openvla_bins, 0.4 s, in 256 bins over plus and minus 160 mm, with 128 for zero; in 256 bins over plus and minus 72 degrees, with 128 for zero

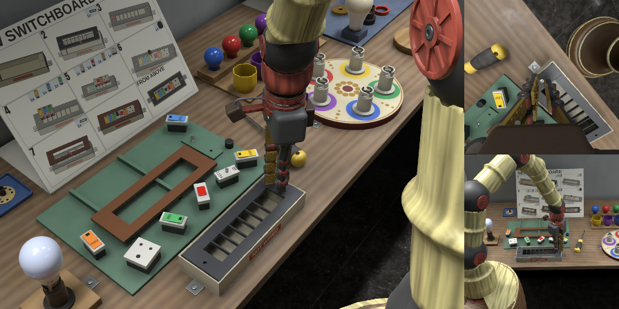R 84 44 965, 1 73 68, 19 67 -72, 12. Camera 1533, -1 -73 -68

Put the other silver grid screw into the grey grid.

126 122 125 128 126 126 29
